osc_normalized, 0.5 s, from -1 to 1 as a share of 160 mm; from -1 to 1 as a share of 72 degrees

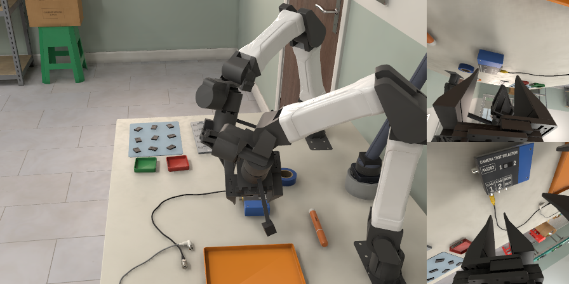R 357 0 72, 24 34 -91, -1 94 35, 24. L 321 124 67, -2 -64 -77, 100 0 -2, 75. Camera 473 1007 742, -6 -86 -50, -100 6 1

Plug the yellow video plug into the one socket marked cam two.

[-0.002, -0.001, -0.047, -0.006, 0.007, -0.005, 0.36, -0.075, -0.061, -0.062, 0.001, 0.001, -0.004, -1.00]
